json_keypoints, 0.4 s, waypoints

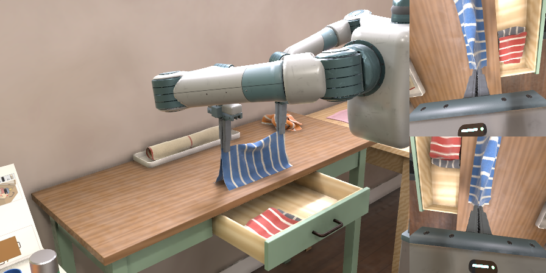R 573 -124 1001, 0 0 -100, 100 -1 0, 2. L 585 146 1003, 1 0 -100, -100 3 -1, 3. Base. Camera -589 1182 1622, 73 -59 -34, -64 -77 -4
{"right": {"points": [573.5, -124.0, 1121.4, 562.1, -124.2, 1001.4, 584.5, -124.4, 1001.4]}, "left": {"points": [584.3, 146.1, 1123.1, 573.6, 146.1, 1003.0, 596.5, 145.5, 1003.2]}, "base": [0.0, 0.0, 0.000]}

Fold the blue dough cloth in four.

{"right": {"points": [516.9, -123.8, 1159.2, 505.9, -123.1, 1039.3, 527.3, -123.3, 1039.2]}, "left": {"points": [520.9, 145.9, 1160.6, 508.4, 146.6, 1040.6, 533.8, 146.2, 1040.7]}, "base": [0.5, -0.1, 0.000]}
